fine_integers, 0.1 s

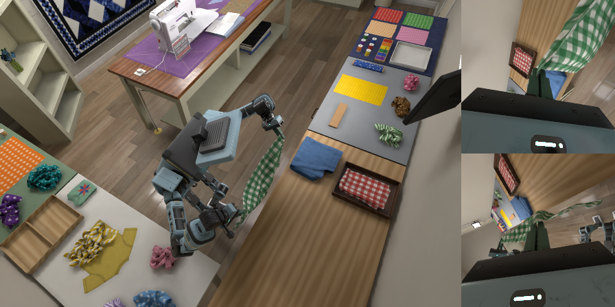R 503 -240 419, 31 64 -71, -29 -64 -71, 2. L 501 255 420, 69 -14 -71, -72 -6 -69, 2. Base. Camera 763 -617 1576, -33 46 -82, 87 49 -8
50325,-24030,41919,-23096,5130,-2284,193,50071,25461,41955,-18194,18158,-8911,187,0,0,0

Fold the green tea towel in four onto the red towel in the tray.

50079,-23957,42019,-23093,5130,-2312,133,49846,25457,42044,-18168,18156,-8927,0,31,1,0
